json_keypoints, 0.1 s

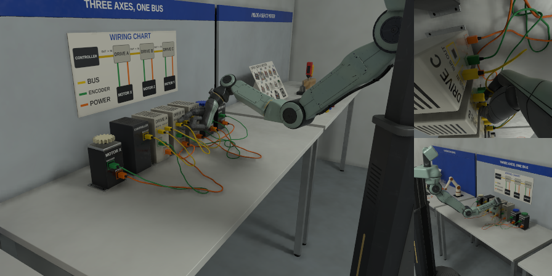R 510 600 140, -21 97 -10, -24 -15 -96, 0, tips 13 48 147, 22 72 151, 8 54 76, -14 52 67. Base. Camera -804 575 521, 94 -6 -32, -6 -100 0
{"arm": {"points": [535.0, 483.1, 151.6, 512.3, 601.3, 149.1, 507.4, 598.2, 130.0], "thumb": [13.2, 47.5, 147.2], "index": [21.7, 72.0, 151.3], "middle": [8.2, 54.3, 75.5], "ring": [-13.7, 51.5, 67.4]}, "base": [0.0, 0.0, 0.000]}

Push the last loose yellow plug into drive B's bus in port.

{"arm": {"points": [535.8, 490.5, 151.4, 514.1, 609.0, 150.3, 509.8, 606.3, 131.0], "thumb": [22.2, 72.5, 137.2], "index": [26.7, 40.0, 137.3], "middle": [8.2, 54.3, 76.5], "ring": [-13.7, 51.5, 68.4]}}
